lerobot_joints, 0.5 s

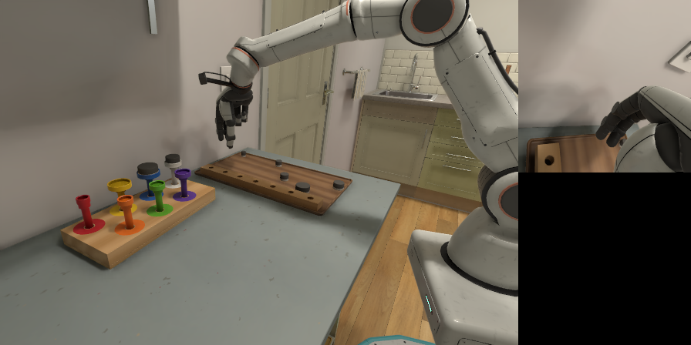R joints 16 30 78 -47 54 44, 747 -270 976, 2 -1 -100, 56 -83 2, 56, tips 21 28 176, 33 105 178, 9 106 178, -14 57 94, -31 55 84. Torso joints 441. Base. Camera 405 593 1248, 24 -89 -39, -96 -27 3
{"j1.pos": 16.0, "j2.pos": 29.5, "j3.pos": 77.9, "j4.pos": -47.2, "j5.pos": 53.9, "j6.pos": 43.6, "grip.pos": 41, "thumb_x.pos": 20.9, "thumb_y.pos": 27.8, "thumb_z.pos": 176.2, "index_x.pos": 33.4, "index_y.pos": 105.3, "index_z.pos": 178.0, "middle_x.pos": 9.1, "middle_y.pos": 105.6, "middle_z.pos": 177.8, "ring_x.pos": -14.3, "ring_y.pos": 57.1, "ring_z.pos": 93.7, "little_x.pos": -30.6, "little_y.pos": 55.3, "little_z.pos": 84.5, "t1.pos": 441.0, "forward.pos": 0.0, "left.pos": 0.0, "turn_left.pos": 0.0}

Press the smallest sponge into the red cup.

{"j1.pos": 23.9, "j2.pos": 39.5, "j3.pos": 68.6, "j4.pos": -50.8, "j5.pos": 55.4, "j6.pos": 48.2, "grip.pos": 41, "thumb_x.pos": 21.0, "thumb_y.pos": 27.6, "thumb_z.pos": 176.2, "index_x.pos": 33.3, "index_y.pos": 105.2, "index_z.pos": 178.0, "middle_x.pos": 9.2, "middle_y.pos": 105.5, "middle_z.pos": 177.8, "ring_x.pos": -14.4, "ring_y.pos": 57.1, "ring_z.pos": 93.9, "little_x.pos": -29.7, "little_y.pos": 55.5, "little_z.pos": 83.8, "t1.pos": 441.0, "forward.pos": -0.1, "left.pos": 0.0, "turn_left.pos": 0.0}
